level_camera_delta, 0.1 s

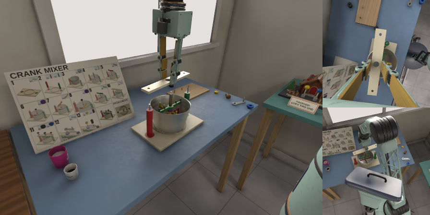R 37 260 696, -1 100 2, 75 2 -66, 39. Base. Camera 488, 2 51 86, 100 -3 0

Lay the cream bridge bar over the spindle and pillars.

R511507471498508499488 B500500500
